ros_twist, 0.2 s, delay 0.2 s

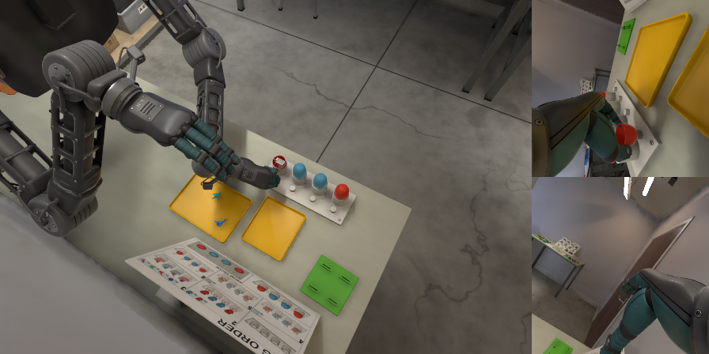R 587 -119 521, 50 1 -87, 87 0 50, 96, tips 15 -12 123, 21 106 124, 4 106 125, -13 107 122. L 542 91 58, 5 65 -75, -100 5 -2, 22, tips 15 -21 124, 15 -72 125, 6 -44 69, -10 -41 61. Base. Camera 842 -290 995, -29 35 -89, 85 53 -7

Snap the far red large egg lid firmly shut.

right_twist: {linear: {x: 0.000, y: 0.000, z: 0.000}, angular: {x: 0.00, y: 0.00, z: 0.00}}
right_gripper: {position: 0.096}
right_thumb: {thumb_x: 0.000, thumb_y: 0.000, thumb_z: 0.000}
right_index: {index_x: 0.000, index_y: 0.000, index_z: 0.000}
right_middle: {middle_x: 0.000, middle_y: 0.000, middle_z: 0.000}
right_ring: {ring_x: 0.000, ring_y: 0.000, ring_z: 0.000}
left_twist: {linear: {x: 0.005, y: 0.002, z: 0.033}, angular: {x: -1.07, y: 0.06, z: 0.04}}
left_gripper: {position: 0.007}
left_thumb: {thumb_x: 0.000, thumb_y: 0.000, thumb_z: 0.000}
left_index: {index_x: 0.000, index_y: 0.000, index_z: 0.000}
left_middle: {middle_x: 0.000, middle_y: 0.000, middle_z: 0.000}
left_ring: {ring_x: 0.000, ring_y: 0.000, ring_z: 0.000}
cmd_vel: {linear: {x: 0.000, y: 0.000}, angular: {z: 0.00}}
